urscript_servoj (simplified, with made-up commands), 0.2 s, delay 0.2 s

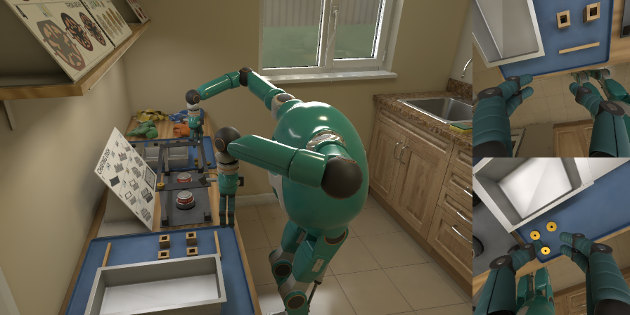R joints 94 95 -89 104 -77 77 -37, 427 -421 109, 0 1 -100, -44 -90 0, 26, tips 0 -22 146, 12 21 146, -12 21 147. L joints 86 98 -59 122 -72 93 -58, 360 342 199, 0 1 -100, -25 -97 -1, 57, tips 0 38 145, 12 -37 147, -12 -37 147. Torso joints 472. Base. Camera 456 1148 775, -13 -89 -43, -99 15 -1
right: servoj([1.6476, 1.6537, -1.5586, 1.8070, -1.3472, 1.3446, -0.6459])
right: rq_move(203)
right: set_thumb([0.000, -0.022, 0.146])
right: set_index([0.012, 0.021, 0.146])
right: set_middle([-0.012, 0.021, 0.147])
left: servoj([1.5037, 1.7112, -1.0377, 2.1239, -1.2538, 1.6296, -1.0134])
left: rq_move(139)
left: set_thumb([0.000, 0.038, 0.145])
left: set_index([0.012, -0.037, 0.147])
left: set_middle([-0.012, -0.037, 0.147])
set_torso([0.472])
set_base([0.000, 0.000, 0.0000])

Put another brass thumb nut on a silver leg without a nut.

right: servoj([1.5570, 1.6141, -1.5929, 1.8059, -1.4024, 1.2233, -0.6260])
right: set_index([0.012, 0.021, 0.147])
left: servoj([1.5021, 1.7096, -1.0391, 2.1230, -1.2550, 1.6290, -1.0138])
left: set_index([0.012, -0.038, 0.147])
set_base([0.000, 0.000, 0.0001])
